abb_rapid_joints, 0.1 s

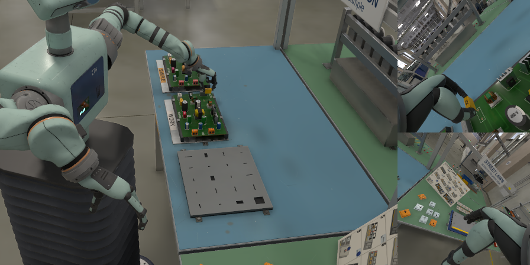R joints 54 131 -42 118 132 -62 32, 364 -434 423, 0 0 -100, 100 0 0, 81, tips 13 -10 103, 18 89 104, 3 90 105. L joints -42 75 16 103 56 -35 56, 284 607 82, 6 0 -100, -88 -48 -5, 14, tips 12 -21 104, 13 -56 105, 5 -38 54. Torso joints 312. Base. Camera 636 -942 1040, -19 78 -60, 96 27 4
T_ROB_R: MoveAbsJ [53.9,130.9,-41.8,118.1,132.5,-62.0,32.4], vmax, fine, tool0;
T_ROB_R: g_MoveTo 80.6;
T_ROB_R: Set_thumb [12.6,-10.3,103.3];
T_ROB_R: Set_index [17.8,89.0,104.3];
T_ROB_R: Set_middle [3.4,89.6,105.3];
T_ROB_L: MoveAbsJ [-42.3,75.4,15.9,103.2,55.9,-35.3,56.1], vmax, fine, tool0;
T_ROB_L: g_MoveTo 13.6;
T_ROB_L: Set_thumb [12.2,-20.7,104.3];
T_ROB_L: Set_index [13.0,-56.0,105.2];
T_ROB_L: Set_middle [5.4,-37.8,53.8];
Set_torso [311.8];
Set_base [0.0,0.0,0.0];

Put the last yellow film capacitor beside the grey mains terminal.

T_ROB_L: MoveAbsJ [-39.9,73.1,12.3,99.7,54.1,-32.1,53.4], vmax, fine, tool0;
T_ROB_L: g_MoveTo 0.1;
T_ROB_L: Set_thumb [12.9,-28.6,102.5];
T_ROB_L: Set_index [14.0,-48.5,103.2];
T_ROB_L: Set_middle [5.4,-37.8,53.7];
Set_base [-0.1,0.0,0.0];
